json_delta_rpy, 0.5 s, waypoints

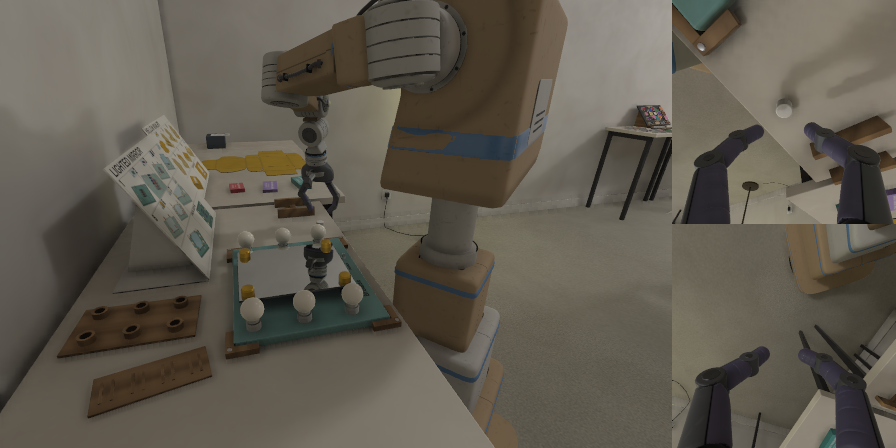R 241 -381 171, 0 0 -100, 33 95 0, 31, tips 0 -24 146, 0 24 147. L 402 -44 62, 7 -20 -98, 94 34 0, 44, tips 0 31 146, 0 -30 146. Base. Camera -188 734 425, 52 -76 -39, -82 -57 1

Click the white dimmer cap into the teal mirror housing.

{"right": {"thumb": {"thumb_x": 0.0, "thumb_y": 0.5, "thumb_z": 0.1}, "index": {"index_x": 0.0, "index_y": 0.4, "index_z": -0.2}}, "left": {"position": {"x": 0.1, "y": 0.3, "z": 0.0}, "grip": 0.19, "thumb": {"thumb_x": 0.0, "thumb_y": -11.1, "thumb_z": -1.8}, "index": {"index_x": 0.0, "index_y": 14.5, "index_z": -2.8}}}
